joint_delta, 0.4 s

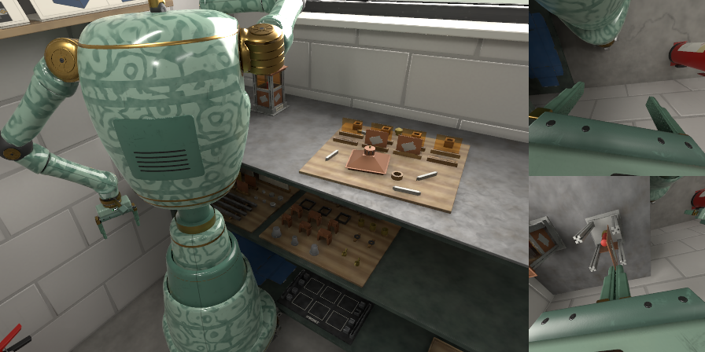R joints 109 21 -98 95 126 -91 47, 479 -34 1134, 11 14 -98, -79 61 0, 1. L joints -10 52 -54 97 33 -55 103, 131 324 646, 1 1 -100, -56 83 1, 110. Torso joints 401. Base. Camera -871 -263 1497, 84 4 -54, 1 -100 -6

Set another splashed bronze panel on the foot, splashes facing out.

R486457498467486510506499 B500500500
